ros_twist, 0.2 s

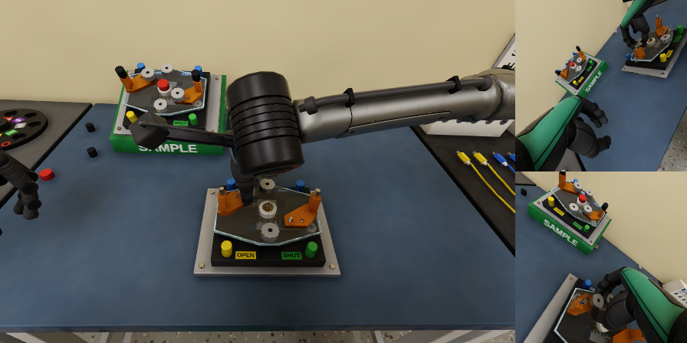R 442 -98 77, 3 -1 -100, 95 -31 3, 22, tips 14 28 124, 24 66 126, 6 64 124, -10 42 57, -22 41 52. L 428 205 109, 0 0 -100, -77 64 0, 21, tips 15 -28 125, 24 -65 126, 6 -64 126, -10 -40 66, -22 -39 60. Base. Head -16 32. Camera 177 -24 377, 69 -23 -69, -26 -96 6

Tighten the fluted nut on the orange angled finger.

right_twist: {linear: {x: -0.002, y: -0.001, z: 0.000}, angular: {x: -0.01, y: 0.02, z: 1.17}}
right_gripper: {position: 0.025}
right_thumb: {thumb_x: -0.002, thumb_y: -0.012, thumb_z: 0.001}
right_index: {index_x: 0.000, index_y: 0.014, index_z: 0.000}
right_middle: {middle_x: 0.000, middle_y: 0.015, middle_z: 0.006}
right_ring: {ring_x: 0.000, ring_y: 0.000, ring_z: 0.000}
right_little: {little_x: 0.000, little_y: 0.000, little_z: 0.000}
left_twist: {linear: {x: 0.000, y: 0.000, z: 0.000}, angular: {x: 0.00, y: 0.00, z: 0.00}}
left_gripper: {position: 0.021}
left_thumb: {thumb_x: 0.000, thumb_y: 0.000, thumb_z: 0.000}
left_index: {index_x: 0.000, index_y: 0.000, index_z: 0.000}
left_middle: {middle_x: 0.000, middle_y: 0.000, middle_z: 0.000}
left_ring: {ring_x: 0.000, ring_y: 0.000, ring_z: 0.000}
left_little: {little_x: 0.000, little_y: 0.000, little_z: 0.000}
cmd_vel: {linear: {x: 0.000, y: 0.000}, angular: {z: 0.00}}
head: {pan: 0.00, tilt: 0.00}
